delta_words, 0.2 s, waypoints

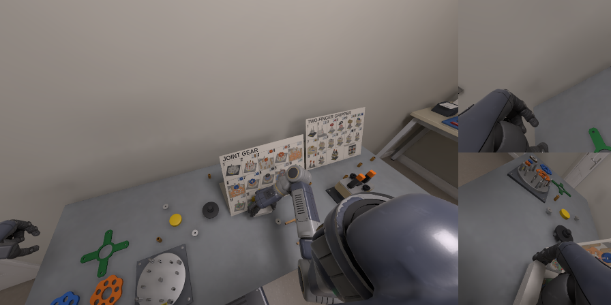R 150 670 288, 1 100 0, -97 0 -23, 88, tips 15 -5 125, 23 100 126, 6 97 125, -10 41 57, -21 40 52. L -540 474 119, -9 99 15, 50 17 -85, 14, tips 15 -26 124, 15 -68 125, 7 -43 74, -10 -40 66, -22 -39 59. Base. Head -20 46. Camera 726, 0 72 70, 100 0 0

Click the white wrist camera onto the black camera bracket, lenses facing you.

R right 17 up 39 away 11 cw 8 close 15t500516502i500494502m500490500r500500500l500500500 L right 0 open 1t500500500i500500500m500500500r500500500l500500500 B500500500
